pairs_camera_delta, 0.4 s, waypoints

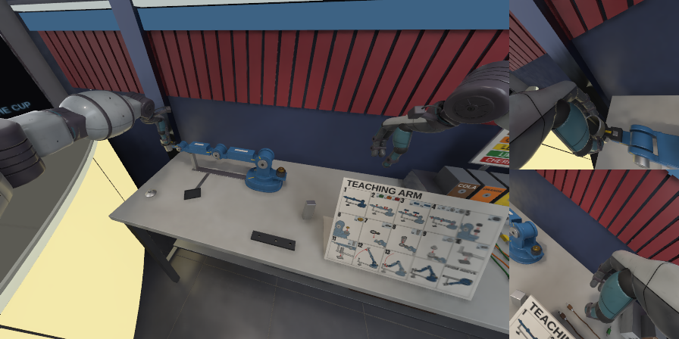R 411 -42 544, 0 78 63, 7 -63 77, 37, tips 21 29 153, 30 86 154, 5 87 154. L -482 -171 923, 4 75 66, 38 60 -71, 43, tips 20 -24 153, 30 -87 154, 6 -89 154. Base. Head 3 39. Camera 1482, 0 -78 -63

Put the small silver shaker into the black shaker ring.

R: position x=+0 y=+0 z=+1 rotation rx=-0.1 ry=+0.0 rz=+0.0 grip=+1 thumb thumb_x=+0 thumb_y=+0 thumb_z=+0 index index_x=+0 index_y=+0 index_z=+0 middle middle_x=+0 middle_y=+0 middle_z=+0 | L: position x=+1 y=+2 z=+4 rotation rx=+0.1 ry=-0.1 rz=+0.0 grip=+1 thumb thumb_x=+0 thumb_y=+1 thumb_z=+0 index index_x=+0 index_y=-1 index_z=+0 middle middle_x=+0 middle_y=-1 middle_z=+0 | base forward=+0 left=+0 turn_left=+0.0
